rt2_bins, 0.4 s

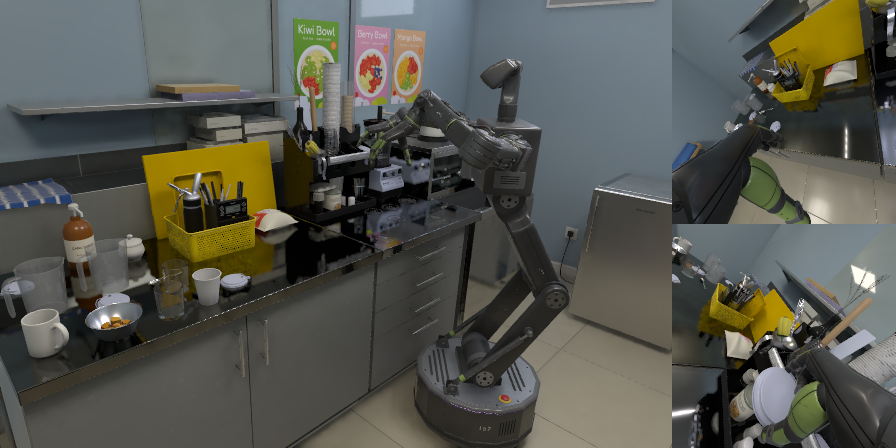R 527 -364 328, 36 -1 -93, 91 21 35, 56, tips 14 -2 124, 15 95 126, 6 44 67, -10 41 59, -22 41 53. L 427 224 390, 0 0 -100, -100 0 0, 96, tips 15 12 123, 21 -106 124, 4 -106 125, -13 -107 122, -28 -104 102. Base. Camera 449 1752 707, 10 -94 -33, -99 -11 2

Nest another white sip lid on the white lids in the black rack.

0 127 128 128 128 128 128 145 128 128 128 128 128 128 128 128 128 128 128 128 128 128 128 127 128 128 128 128 128 0 128 128 128 128 128 128 128 128 128 128 128 128 128 128 128 90 84 118
